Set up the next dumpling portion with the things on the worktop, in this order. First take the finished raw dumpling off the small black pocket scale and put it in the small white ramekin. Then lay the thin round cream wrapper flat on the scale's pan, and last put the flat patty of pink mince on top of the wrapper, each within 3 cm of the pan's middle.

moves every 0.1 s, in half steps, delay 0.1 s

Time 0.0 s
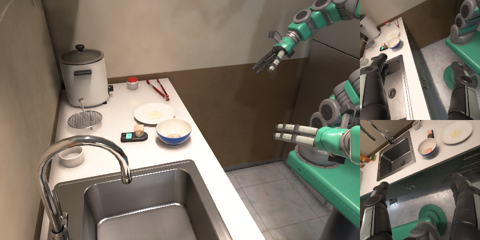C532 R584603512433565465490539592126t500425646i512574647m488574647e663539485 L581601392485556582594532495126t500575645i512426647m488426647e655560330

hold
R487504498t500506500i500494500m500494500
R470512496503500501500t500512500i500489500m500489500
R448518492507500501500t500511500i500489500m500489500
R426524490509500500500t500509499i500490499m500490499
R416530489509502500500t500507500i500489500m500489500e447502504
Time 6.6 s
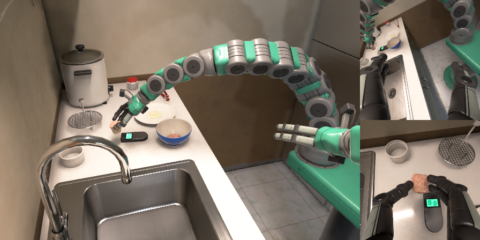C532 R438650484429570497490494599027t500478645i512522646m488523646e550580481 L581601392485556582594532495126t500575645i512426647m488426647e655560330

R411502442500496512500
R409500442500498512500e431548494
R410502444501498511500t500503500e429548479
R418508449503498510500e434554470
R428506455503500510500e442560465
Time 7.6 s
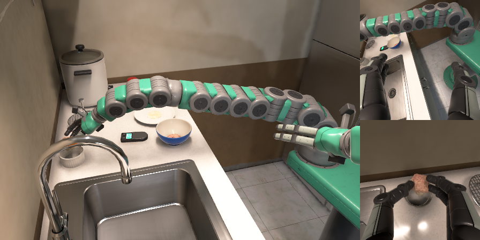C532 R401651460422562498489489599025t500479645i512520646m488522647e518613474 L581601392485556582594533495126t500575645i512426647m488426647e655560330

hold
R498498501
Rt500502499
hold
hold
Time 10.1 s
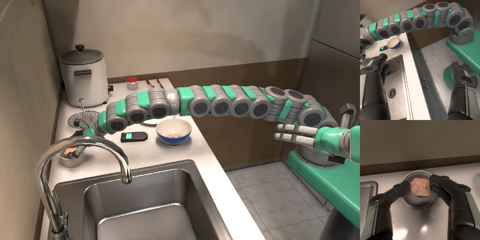C532 R400663459421561499489488599041t500470646i512528647m488528647e518617472 L581601392485556582594532495126t500575645i512426647m488426647e655560330

hold
Rm500502500
R503496501
R508484502
R514466501
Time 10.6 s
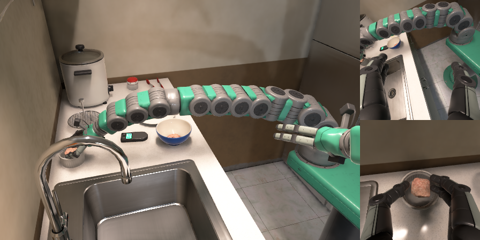C532 R401663459421561499489488599041t500470646i512528647m488529646e518617472 L581601392485556582594532495126t500575645i512426647m488426647e655560330

R519448501m500500501
R529442507
R541436516m500499500
R545436528502496499500t500505500i500495500m500495500
R543460533508488498500m500495500
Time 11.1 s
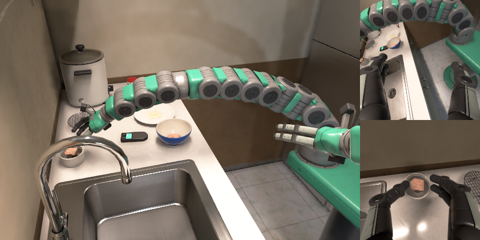C532 R409648462420560498489487599041t500470646i512528647m488529647e525600473 L581601392485556582594532495126t500575645i512426647m488426647e655560330

R539482538513480500500t500505500i500495500m500495500
R540488544516474500500t500502500i500499500m500499500
R541498555519472501500t500505499i500497499m500496499
R547498561521470500500t500501500i500499500m500499500
R551500563521470500500t500504499i500497499m500497499
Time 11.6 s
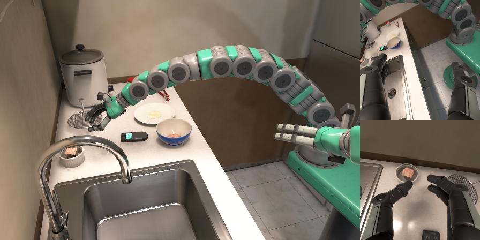C532 R421643475420559490469473591028t500477645i512522646m488523646e536584482 L581601392485556582594532495126t500575645i512426647m488426647e655560330

R552498565522470502500t500499500i500500501m500499500
R553502567521470500500
R553502567521468500500
R553500567521468500500
R553500567521468500500
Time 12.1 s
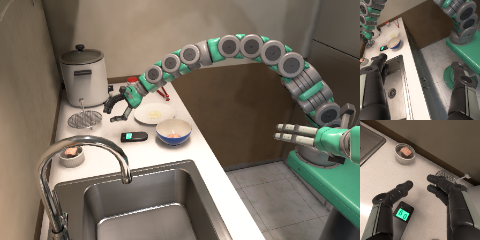C532 R436643492423560478446457572028t500477645i512522647m488522646e547578504 L581601392485556582594532495126t500575645i512426647m488426647e655560330

R553502567521470500500
R552502570521470500500
R550500571521468500500
R553500571521468500500
R553502571521470500500
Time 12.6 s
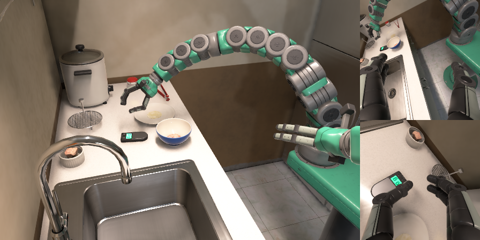C532 R450643509429564469430444544028t500477645i512522647m488522646e558577524 L581601392485556582594532495126t500575645i512426647m488426647e655560330

R553504571521470500500
R552502570521468500500
R551500572522468502500e523494547
R553502571522470502500e521494543
R553502571521470500500
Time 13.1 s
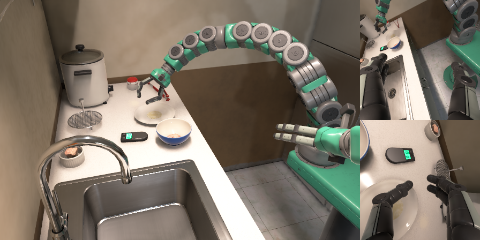C532 R465643527437568463424436511028t500477645i512522647m488522646e567577538 L581601392485556582594532495126t500575645i512426647m488426647e655560330

R553502571521468500500
R554502570521468500500
R553502571522470499500
R552502570522470499500
R550504566521470500500
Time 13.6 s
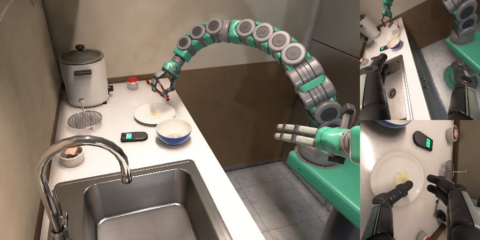C532 R479643545447574459427436477028t500477645i512522647m488522646e573577548 L581601392485556582594532495126t500575645i512426647m488426647e655560330

R544504560521470500500
R537506551521470500500
R531508540521472500500
R529522537517478498500
R530544538508490498500
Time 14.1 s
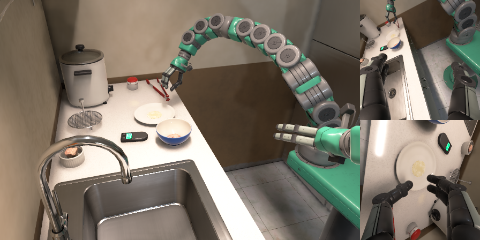C532 R490645558456581460439441447028t500477645i512522647m488522646e574578553 L581601392485556582594532495126t500575645i512426647m488426647e655560330

R526558536
R517560523
R508552510
R504538503
R501522502
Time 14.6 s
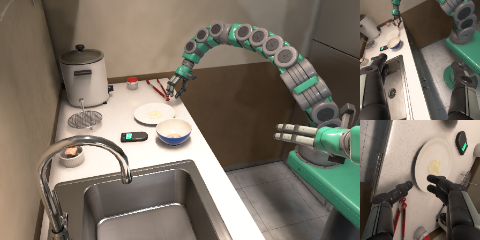C532 R495658564458582460440442445028t500477645i512522647m488522646e575585558 L581601392485556582594532495126t500575645i512426647m488426647e655560330

R499510503
hold
hold
R493510495
R484524488
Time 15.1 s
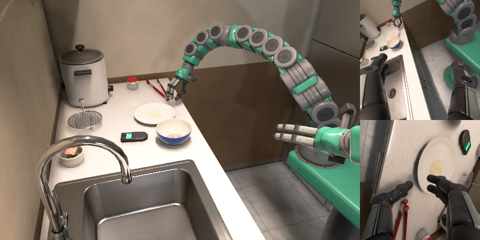C532 R495661564458582461440442445028t500477645i512522647m488522646e575586558 L581601392485556582594532495126t500575645i512426647m488426647e655560330

R480530484
R481530483503498501500
R486524487
R489516492
R494508497
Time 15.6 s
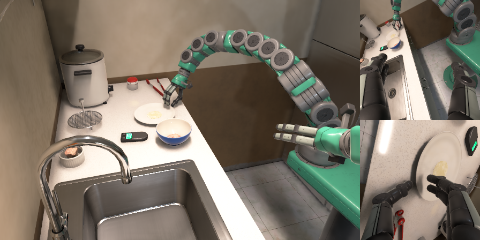C532 R490669560458582461440443443028t500477645i512522647m488522646e570590557 L581601392485556582594532495126t500575645i512426647m488426647e655560330

hold
hold
R500502500
R500504500
R500506500
R500506500
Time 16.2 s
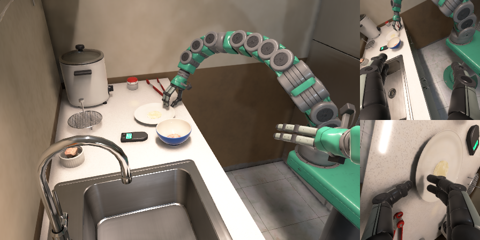C532 R489670560458582461440443444028t500477645i512522647m488522646e570591556 L581601392485556582594532495126t500575645i512426647m488426647e655560330

R500508500
R500508500
R501508497
R501510497t500498501
R500500500
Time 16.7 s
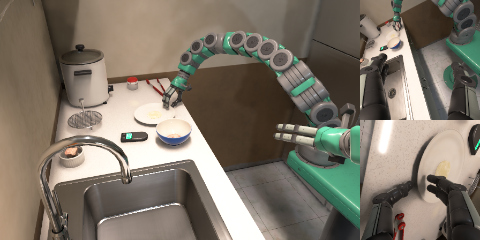C532 R489671560458582461440443443026t500479644i512522647m488522646e570591557 L581601392485556582594532495126t500575645i512426647m488426647e655560330

Rt500495502
R499500498
Rt500496502
hold
hold
R501504497497500499500t500500501i500497500m500498501
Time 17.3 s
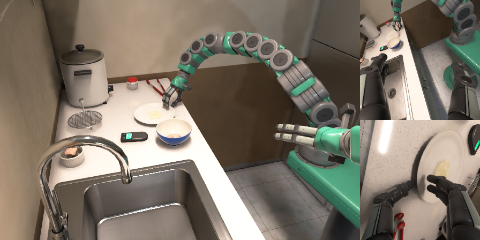C532 R489671560458582461440443443027t500478646i512522647m488522646e570591557 L581601392485556582594532495126t500575645i512426647m488426647e655560330

R500506496t500504499i500496499m500498500
Rt500515495i500487496m500489497
R499506498t500520492i500484494m500485495
R500506500t500525488i500479492m500480492
Rt500519489i500484493m500484493
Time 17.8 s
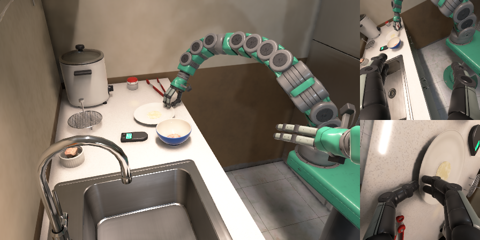C532 R489672560458582460440443444004t500491642i512511644m488513644e569592557 L581601392485556582594532495126t500575645i512426647m488426647e655560330

R502504499t500520487i500482491m500484492
Rm500485493
Rt500523486i500480490m500483492
hold
R500500500
hold
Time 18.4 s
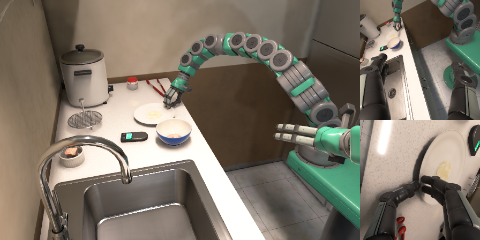C532 R490672560458581460440442445000t500493642i512510644m488510643e570593557 L581601392485556582594532495126t500575645i512426647m488426647e655560330

hold
L493504513504498495500t500497500i500503500m500503500
L487506526509494488500t500492500i500509500m500509500
L479510537513492482500t500488500i500512500m500512500
L473512547515490478500t500489500i500511500m500511500
L469516556518488474500t500492500i500511500m500511500
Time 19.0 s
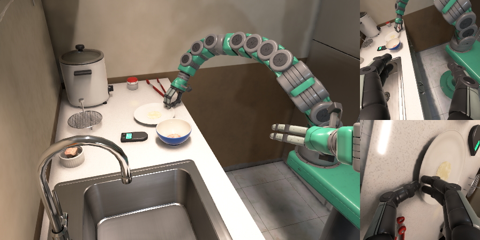C532 R490672560458581460440442445000t500493642i512510644m488510643e570593557 L578603398487551585597522501111t500565646i512437647m488437647e651561331

L469518560521486472500t500494500i500511500m500511500
L470518562521486472500t500495500i500511500m500511500
L468514558520486473500t500494500i500511500m500511500
L468514558521486472500t500493500i500511500m500511500
L469516560521486472500t500492500i500511500m500511500
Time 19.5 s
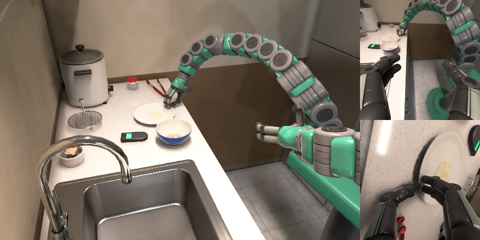C532 R490672560458581460440442445000t500493642i512510644m488510643e570593557 L569606415488538592599495515084t500555646i512453647m488453647e639568335

L467518561521484472500t500491500i500512500m500512500
L470516562521486472500t500491500i500505500m500505500e466522521
Ri500479490m500482492 L469516560521486472500t500491500i500505500m500505500
L470516557521486472500t500491500i500504500m500504500
L470516557521484472500t500490500
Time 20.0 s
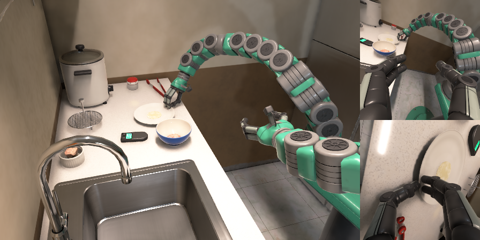C532 R490672560458581460440442445000t500493642i512509644m488510644e570593557 L561610431485522596591465523059t500541646i512465647m488465647e628575340

R500500500 L470516557521484472500t500492499i500508499m500508499e469524526
R498494501504500498500 L469516556520486473500t500498500i500501500m500501500
R497488499 L470516553520486473500t500499500e470528528
R497480499 L471514555521486472500e471528530
R496474497 L467516557520486471500e469528535
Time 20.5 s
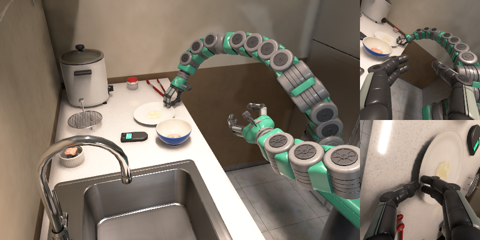C532 R489670560458582461440443444000t500493642i512509644m488509644e570592557 L552614447476509597575439524048t500534646i512469647m488469647e619583348

R493468495503500496500 L464518563520486471500e464530542
R490460494t500523485i500479489m500482491 L458520569521484472500e460528552
R487454489 L454522571521484472500e459528559
R484448484502500499500 L454520571520484473500e462534560
R480442479504500498500 L455520568520486473500e466534559
